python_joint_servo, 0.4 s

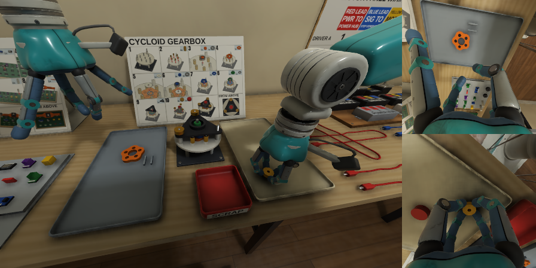R joints 65 55 -92 122 64 -69 9, 326 -209 19, 0 0 -100, 22 97 0, 20, tips 0 -15 122, 16 0 123, 0 18 123, -17 0 122. L joints 76 48 -72 107 -94 87 -54, 426 156 161, 0 0 -100, -61 -79 0, 22, tips 0 18 123, 92 0 112, 0 -18 123, -91 0 113. Torso joints 461. Base. Head -10 38. Camera 162 -15 286, 77 -14 -62, -18 -98 0
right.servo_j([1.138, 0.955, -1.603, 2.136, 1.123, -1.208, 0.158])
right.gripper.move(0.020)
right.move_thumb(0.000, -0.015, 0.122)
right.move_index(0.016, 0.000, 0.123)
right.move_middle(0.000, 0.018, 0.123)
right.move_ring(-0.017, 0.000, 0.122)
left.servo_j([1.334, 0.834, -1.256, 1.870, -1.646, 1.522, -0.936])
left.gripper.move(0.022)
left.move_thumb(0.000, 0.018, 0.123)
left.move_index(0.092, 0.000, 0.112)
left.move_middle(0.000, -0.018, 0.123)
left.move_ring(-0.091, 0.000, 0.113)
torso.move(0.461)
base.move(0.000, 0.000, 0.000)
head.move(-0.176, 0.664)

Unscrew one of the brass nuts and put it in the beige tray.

right.servo_j([1.135, 0.952, -1.605, 2.132, 1.121, -1.206, 0.157])
right.gripper.move(0.026)
right.move_thumb(0.000, -0.019, 0.123)
right.move_index(0.020, 0.000, 0.123)
right.move_middle(0.000, 0.021, 0.123)
right.move_ring(-0.021, 0.000, 0.122)
left.move_index(0.096, 0.000, 0.108)
left.move_middle(0.000, -0.017, 0.123)
left.move_ring(-0.095, 0.000, 0.109)
